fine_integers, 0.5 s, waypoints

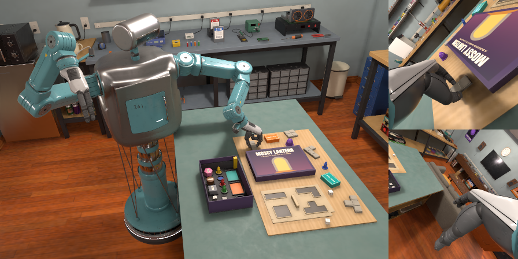R 489 -287 474, 0 0 -100, 100 0 0, 96, tips 15 -12 123, 21 106 124, 4 106 125. L 430 426 21, 0 0 -100, -36 -93 0, 10, tips 15 -29 124, 15 -65 125, 7 -44 65. Base. Camera 1437 -329 958, -76 33 -56, 44 90 -6
48905,-28682,47421,-22193,-22225,-9,9600,1501,-1201,12308,2122,10563,12425,404,10632,12533,42987,42594,2052,-30868,5800,35,1015,1509,-2925,12394,1501,-6518,12469,681,-4362,6471,0,0,0

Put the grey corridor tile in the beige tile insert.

48907,-28678,47418,-22192,-22225,-7,9600,1500,-1198,12309,2123,10560,12426,403,10630,12534,42929,42488,8504,-30866,5795,35,0,1613,-4117,12080,1694,-5516,12221,681,-4462,6271,8,-10,1
